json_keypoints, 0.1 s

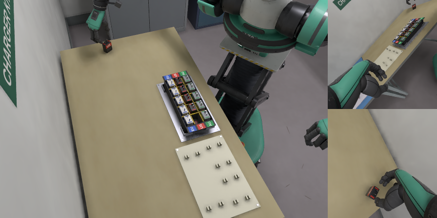R 344 -622 893, -21 0 -98, 98 0 -21, 41, tips 15 19 124, 24 75 125, 7 75 126, -10 40 66, -21 39 59. L 402 371 1004, 3 -3 -100, -62 78 -5, 13, tips 15 -33 124, 24 -61 126, 6 -61 125, -10 -41 66, -22 -39 60. Base. Camera 1029 246 1751, -48 -35 -80, -60 80 0
{"right": {"points": [369.1, -621.6, 1010.0, 314.6, -621.9, 898.9, 373.9, -621.7, 886.3], "thumb": [15.1, 19.1, 124.4], "index": [24.0, 74.7, 125.2], "middle": [6.7, 74.8, 125.7], "ring": [-9.8, 39.9, 65.9], "little": [-21.3, 39.2, 59.5]}, "left": {"points": [398.0, 375.6, 1124.4, 391.2, 384.5, 1003.7, 412.0, 358.4, 1005.3], "thumb": [14.7, -32.8, 124.2], "index": [23.7, -61.2, 125.6], "middle": [6.3, -61.2, 124.9], "ring": [-10.2, -40.5, 66.0], "little": [-21.7, -39.4, 59.7]}, "base": [0.0, 0.0, 0.000]}

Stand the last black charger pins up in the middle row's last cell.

{"right": {"points": [369.0, -620.7, 995.9, 314.0, -617.9, 885.0, 373.2, -621.4, 872.2], "thumb": [15.2, 19.4, 124.4], "index": [23.9, 74.2, 125.2], "middle": [6.7, 74.3, 125.7], "ring": [-9.8, 39.9, 66.0], "little": [-20.8, 39.5, 58.6]}, "left": {"points": [397.9, 375.8, 1124.3, 391.1, 384.7, 1003.7, 412.0, 358.4, 1005.2], "middle": [6.3, -61.3, 124.9], "ring": [-10.3, -40.6, 65.5], "little": [-21.5, -39.4, 59.7]}, "base": [0.1, 0.0, 0.000]}
